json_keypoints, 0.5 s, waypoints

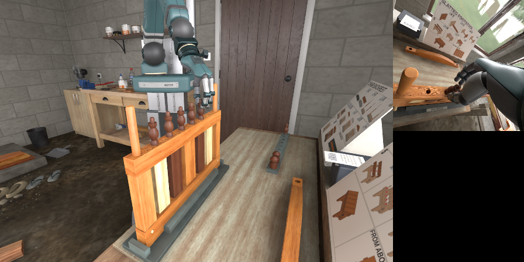R 479 329 1080, 3 -3 -100, 77 64 0, 34, tips 15 22 124, 21 71 125, 4 71 125. Base. Camera 1042 437 1199, -92 -21 -34, -21 98 -2
{"arm": {"points": [475.6, 332.0, 1200.0, 458.1, 311.7, 1079.9, 499.7, 346.1, 1080.2], "thumb": [14.9, 21.7, 124.5], "index": [21.2, 70.5, 125.1], "middle": [3.6, 70.9, 125.0]}, "base": [0.0, 0.0, 0.000]}

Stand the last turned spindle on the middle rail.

{"arm": {"points": [472.3, 340.2, 1231.6, 454.0, 321.2, 1112.1, 490.9, 351.8, 1111.2], "thumb": [15.0, 26.5, 124.0], "index": [21.2, 69.5, 125.0], "middle": [4.4, 69.7, 125.3]}}
